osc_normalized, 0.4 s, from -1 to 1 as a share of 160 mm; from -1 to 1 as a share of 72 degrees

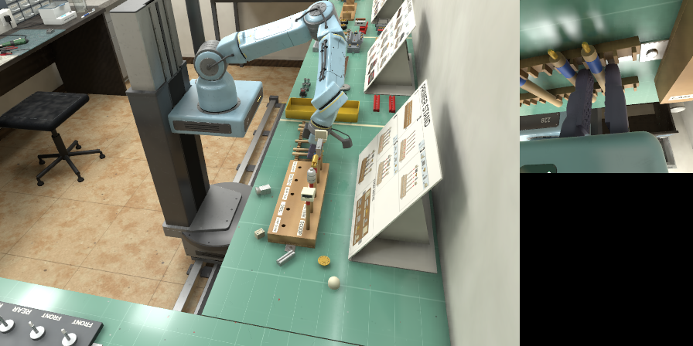R 451 -281 22, -26 -1 -97, 4 -100 0, 13. Base. Camera 584 -1288 743, -23 76 -61, 97 23 -7

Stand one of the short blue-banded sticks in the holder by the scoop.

[0.001, -0.009, -0.001, 0.000, 0.000, 0.000, 0.63, 0.000, 0.000, 0.000]
